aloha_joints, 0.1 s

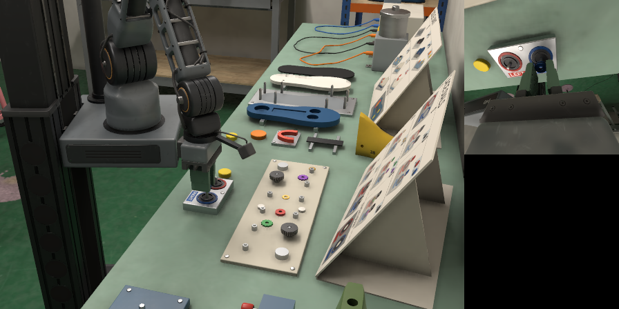R joints 58 21 122 0 36 -42, 261 -318 907, 0 0 -100, -27 -96 0, 18. Torso joints 502. Base. Camera 344 -1276 1469, -2 89 -46, 100 2 -1
[1.008, 0.368, 2.137, -0.001, 0.631, -0.738, 0.20, 0.502, 0.000, 0.000, 0.000]

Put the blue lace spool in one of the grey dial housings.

[1.007, 0.376, 2.134, 0.000, 0.626, -0.738, 0.11, 0.502, 0.000, 0.000, 0.000]
